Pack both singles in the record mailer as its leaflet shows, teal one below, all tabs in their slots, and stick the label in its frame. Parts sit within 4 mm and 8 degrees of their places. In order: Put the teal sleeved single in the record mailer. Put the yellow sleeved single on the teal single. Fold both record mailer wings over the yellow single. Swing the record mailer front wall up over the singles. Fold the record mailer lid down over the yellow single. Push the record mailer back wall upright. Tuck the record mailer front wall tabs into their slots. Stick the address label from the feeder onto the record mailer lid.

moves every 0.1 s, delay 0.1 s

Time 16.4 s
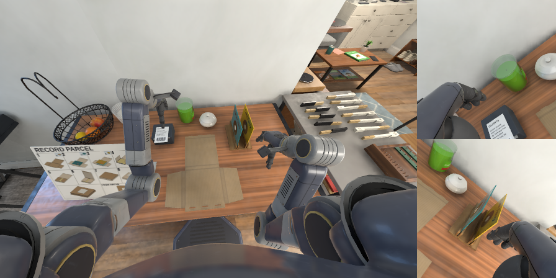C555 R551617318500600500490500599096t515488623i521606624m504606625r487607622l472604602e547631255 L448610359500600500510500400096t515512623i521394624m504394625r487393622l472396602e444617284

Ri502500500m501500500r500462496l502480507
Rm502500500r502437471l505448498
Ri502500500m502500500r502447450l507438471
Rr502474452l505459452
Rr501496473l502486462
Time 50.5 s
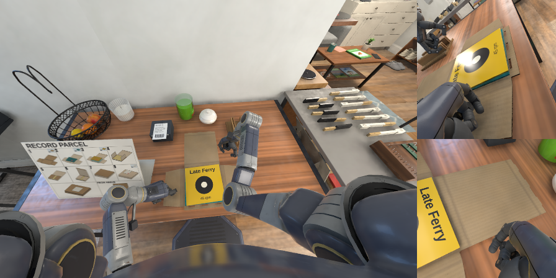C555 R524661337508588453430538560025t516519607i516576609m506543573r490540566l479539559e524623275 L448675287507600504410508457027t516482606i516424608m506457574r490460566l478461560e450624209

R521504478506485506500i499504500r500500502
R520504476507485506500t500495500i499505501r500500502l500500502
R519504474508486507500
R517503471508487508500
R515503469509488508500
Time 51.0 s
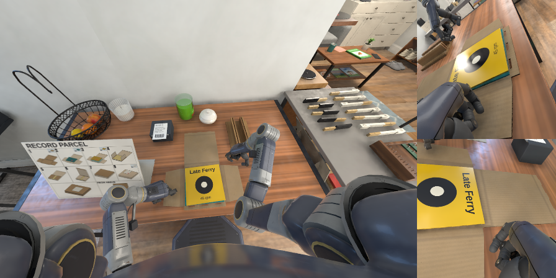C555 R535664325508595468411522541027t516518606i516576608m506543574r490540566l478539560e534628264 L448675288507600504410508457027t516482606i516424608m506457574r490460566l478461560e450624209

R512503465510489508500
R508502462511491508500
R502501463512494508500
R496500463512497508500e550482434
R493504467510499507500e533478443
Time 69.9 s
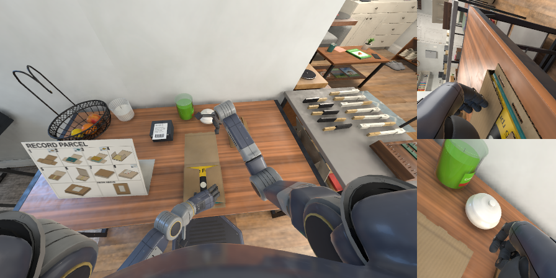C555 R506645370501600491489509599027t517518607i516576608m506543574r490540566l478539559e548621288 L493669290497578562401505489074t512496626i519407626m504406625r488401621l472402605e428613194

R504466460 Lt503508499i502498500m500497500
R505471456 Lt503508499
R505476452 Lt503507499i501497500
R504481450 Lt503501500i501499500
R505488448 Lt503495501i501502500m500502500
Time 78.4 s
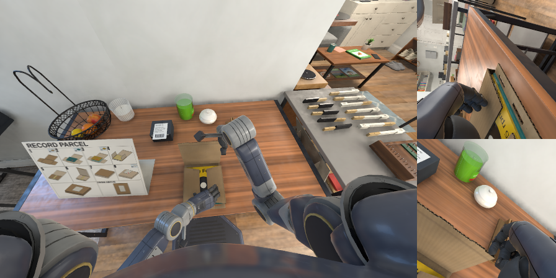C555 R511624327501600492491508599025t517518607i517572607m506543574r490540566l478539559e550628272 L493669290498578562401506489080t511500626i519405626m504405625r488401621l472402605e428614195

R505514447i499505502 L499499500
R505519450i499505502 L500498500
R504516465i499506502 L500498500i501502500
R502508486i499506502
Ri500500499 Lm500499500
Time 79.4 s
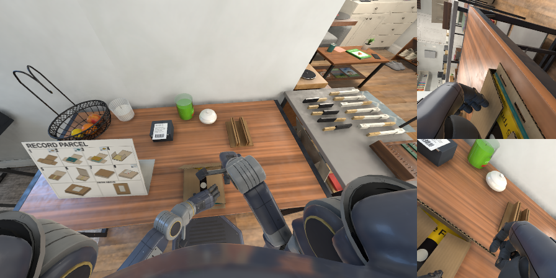C555 R513630303501600490491510599028t517517607i516577608m506543574r490540566l478539559e553631242 L493668290497578562401505489079t514500626i520407626m504405625r488401621l472401605e428613194

R501507486 L500500498500501500500t502474501i500515500m500508500
R501507487i500504506 L499500497t501481500i500510500
R501507488 Lt501495500i500501500m500501500e501499498
R501508489 L499500498t500507499i500493500m500497500
R501508489499501500500t500499500 L500499498500501500500t500513499i500491500m500495500
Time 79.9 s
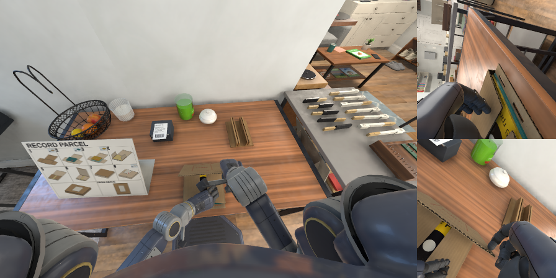C555 R513634297501600490491510599042t515508619i515586620m506543574r490540566l478539559e556628230 L493668290498578562401505490047t515478627i520419626m504412625r488403621l472402606e428613194

R501509487497501500500 L500500498t500514499i501491500m500495500
R500511486496500500500 L499500498t500513499i501493500
R500512487493500499500 Lt500511499m500497500
R500511491491500499500 L500499495500501500500t500508499i500497499
R500509496491500500500 L501498488
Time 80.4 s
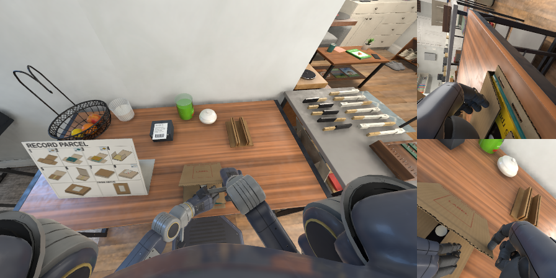C555 R514640290502598481492519598043t515507619i515586620m506543574r490540566l478539559e558625222 L492668289498578562401505491075t514497626i521408626m504406625r488403621l472402606e427612194

R501506498491500500500 L501497481t501499500i500500499m500501500
R501505498490500499500 L502497473t501497500i500501500
R499507497489500499500 L503498468t501498500
R496513497489500499500 L503501468501500501500t501505499i500496500m500498500
R493518500489500499500 L502505474503500502500t500506499
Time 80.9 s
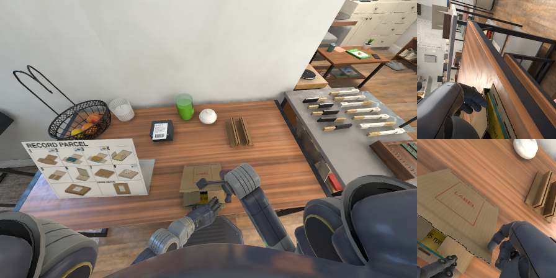C555 R514643288503593463492537593043t515507619i515586620m506543574r490540566l478539559e554628229 L494667275499578562400505492075t515497625i521408626m504406625r488403621l472402606e425604186

R491519505490499499500 L501509485506500503500
R494512505i501502500
R497505501498500500500i501504500
Ri501506500
Ri500506501
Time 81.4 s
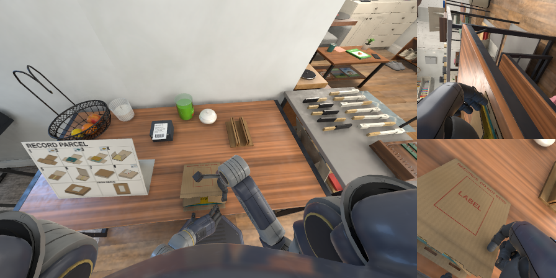C555 R511649289504589454493546588041t515507619i515583619m506543574r490540566l478539559e553630237 L494669270496574567400502492083t515502625i521404625m504404625r488403621l472402606e426598181

R500500500500500500500i500506501
Ri500507501
hold
hold
hold
R498506502497500500500 L500503500502500501500
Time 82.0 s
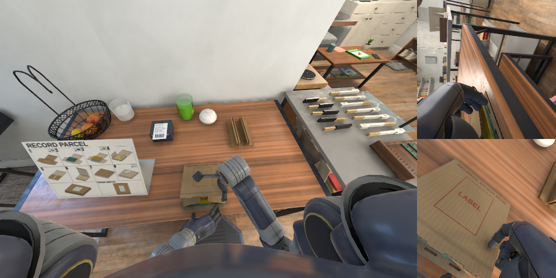C555 R511648289504589454493546589044t515507619i515588620m506543574r490540566l478539559e553630237 L494669270496575567400502492083t515502625i521404625m504404625r488403621l472402606e426598181

R494513507495500500500i500501500 L501506500504500502500
R486518519496500500500 L501504501
R478521530i501504501 L500501501
R474521537i501506502
R473521538i501508502
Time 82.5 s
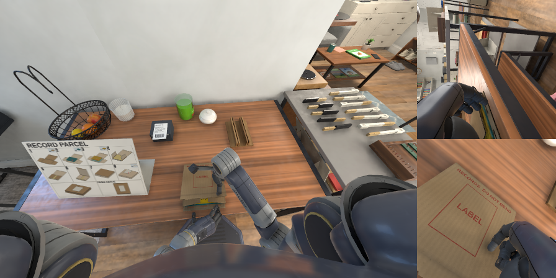C555 R505654298504587451493549587041t515507619i515583619m506543574r490540566l478539559e552631249 L494671270495572569400501492083t515502625i521404625m504404625r488403621l472402606e427599181

R474520538
R476519537i500510501
R479516533
R483512528i500509500
R490512525
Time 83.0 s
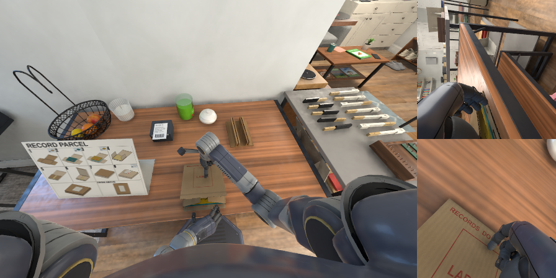C555 R492663318504586450493550586043t515507619i515587620m506543574r490540566l478539559e549628272 L494671270495572569400501492083t515502625i521404625m504404625r488403621l472402606e427598181

R495512522i500498500
R499507513i500494499
hold
Ri500497500
R500500499t500501500
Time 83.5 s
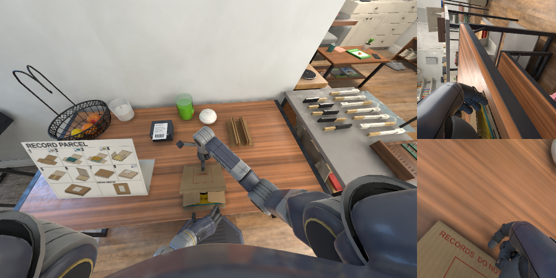C555 R489667327504586449493551586044t515507619i515588619m506543574r490540566l478539559e546626279 L494671270495572569400501492083t515502625i521404625m504404625r488403621l472402606e427598180

hold
hold
L500501500
hold
Rt501500501
hold
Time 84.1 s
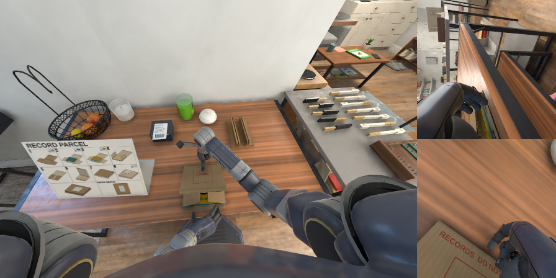C555 R489667327504586450493550586043t515507619i515587620m506543574r490540566l478539559e546626279 L494671270495572569400501492083t515502625i521404625m504404625r488403621l472402606e427599181

hold
Rt501500500
Lm500501500
Lt500503500i499497500m500514498r500508500l500502501
Lt500506499i497494499m501540482r500529493l502520504
Rt500500499 Lt500508499i495492499m502546463r502554468l506548494
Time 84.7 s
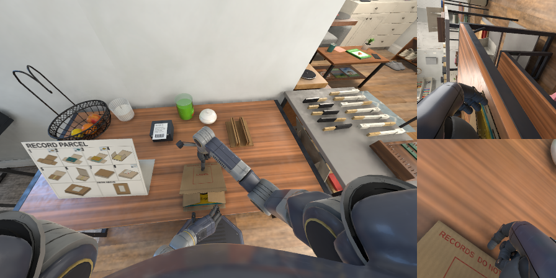C555 R489667327504586450493550586043t515507619i515587620m506543574r490540566l478539559e546626279 L494671270495572569400501492083t515503625i520403625m504408625r488405621l472403606e427599181

Lt501507499m502533457r502547452l507556467
Lt500504499i497497499m501514471r502524458l504534453
Li499499500
Lm500501493l499499483
Lr501500498l501500497
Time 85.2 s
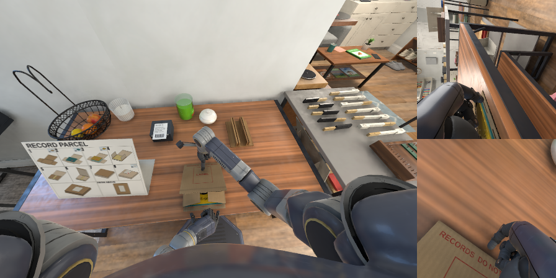C555 R489667327504586450493550586043t515507618i515587620m506543574r490540566l478539559e546626279 L494671270495572569400501492071t515512623i515394624m506456579r490460571l478462566e427599181

Rt500499500 Lr501500498l501500498
R500501500 L500503500505500501500r500500498l501500498
R500503500 L500507501512500501500r500500498
R500503499 L500509501515500501500r500500498l500500499
R500503497 L500509501515500501500
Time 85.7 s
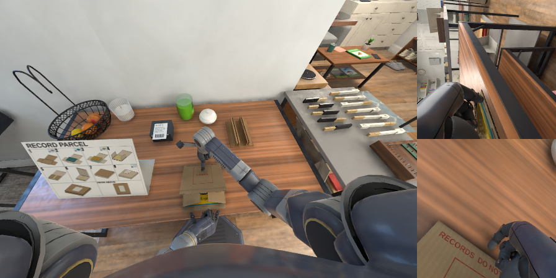C555 R489668327504586450493550586044t515506618i515587620m506543574r490540566l478539559e546626279 L494672271494566575400501492072t515512623i515394624m506456574r490460568l479461560e426599181

R501502495t500501501 L500506503511500501500
R501502493 L500503505505500501500
R501501492 L500501504t501500500
R501501492 Lt502500500
R501501492
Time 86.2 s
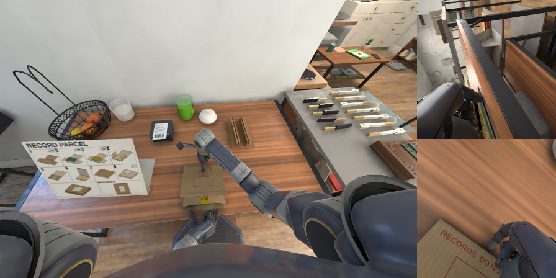C555 R489668326504586450493550586041t515509619i515587620m506543574r490540566l478539559e547626278 L494674272493553584400500492073t514513623i515394624m506456574r490460567l479461560e427601183

R501501491502500500500t501496501
R501501490503500500500t501494501
R501501489503500500500t501493501 Lt502498500
R501502488504500500500t501491500 Lt502498501
R501503487505499500500t500490500
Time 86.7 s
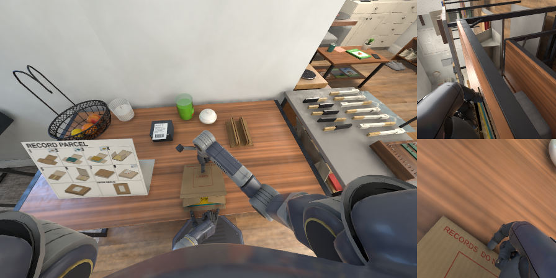C555 R489667324503588453493547588038t515512619i515587620m506543574r490540566l478539559e548627275 L494674272493553584400500492073t514513622i515394624m506456574r490460567l479461560e427601183

R501505487506499500500t501489500 Lt502498501
R501506486506500500500i500499500
R502506486506500500500t501490500 L499501503
R502507486506500500500i500496500 Lt503497500
R501507487505500500500t501494500 Li501502501
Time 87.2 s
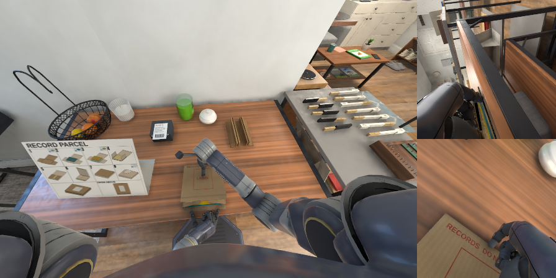C555 R490667321502593463492537593045t515507618i515590620m506543574r490540566l478539559e549629267 L494674272493553584400500492073t515513623i515394623m506456574r490460567l479461560e427601183

R501508488504500500500t500495500i499493500 Lt503497501
R501508491504499500500i500492500 Lt503496501
R500509495505499499500t501496501i500490500 Lt504496501
R501510498506500499500t501497501 L500500503t503496501
R501510499506500500500t501500501i500499500 L500497503499499499500t503496501
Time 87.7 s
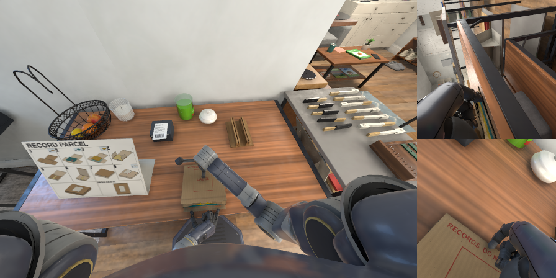C555 R489667320502596473492527596043t514506616i515585620m506543574r490540566l478539559e550630262 L494674272493553585400500492072t515512622i516394623m506456574r490460567l479461560e427601183

R501511500505500500500t501501501i500503500 L500495499495500499500i500503501
R501512499504500500500t501503501i500504500 L501493492488500499500
Rt501505500 L501492491484500498500t498501501i499499500
Rt501506500 L501491497483500498500t497503500
L500490501483500499500
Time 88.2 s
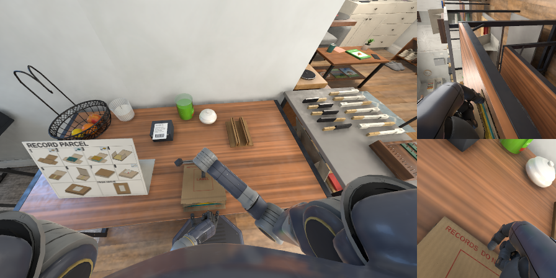C555 R489666321502597477491523597045t514504617i515586620m506543574r490540566l478539559e551631261 L494672270494565576400501492068t518509623i516396624m506456574r490460567l479461560e426598181

L500489502483500499500
L500489502482500499500t500501500e511506501
Rt502504500 L500490502482500499500e514509503
L500492502487500499500e511509504
L500496502494500499500e505505503
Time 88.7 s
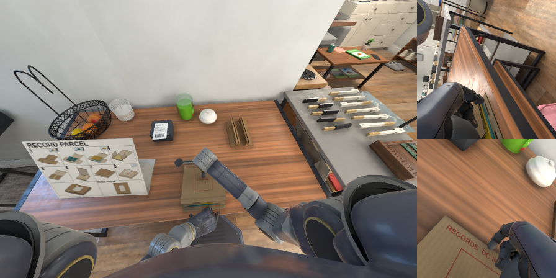C555 R489666321502597477491524597045t514505617i515586620m506543574r490540566l478539559e551631261 L494667269496586550400500492071t515512623i515397624m506456574r490460567l479461560e431601182

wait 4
Rt502505501
hold
L500500502
hold
hold
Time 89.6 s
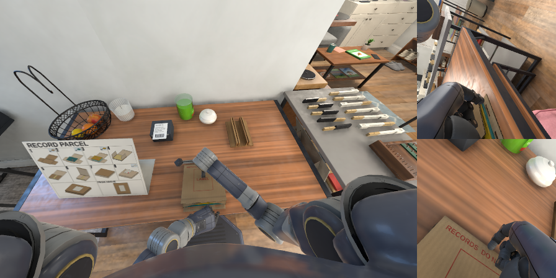C555 R489666321502597476491524597044t515505618i515586620m506543574r490540566l478539559e551631261 L494666269497589546400501492071t515513623i515397624m506456574r490460567l479461560e432602182

hold
R501506501497501499500
R501499503490501499500 L500501501
R500497511487500499500 L500503500504500500500
R499498517485500499500 L500505498509500501500
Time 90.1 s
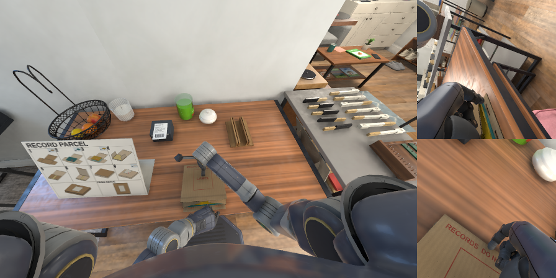C555 R489665321503594465493535593040t516510618i515586620m506543574r490540566l478539559e550630265 L494666269497588547400501492071t515513623i515397624m506456574r490460567l479461560e432602182

R499502517484500499500 L500507497511500501500
R499505513484500499500t499498500 L501507497512500501500
R499506507488500500500t499498501 L500507498512500501500
R500505502493500500500t499498501 L500506498511500501500
R501503500497500500500t499498501 L500504498
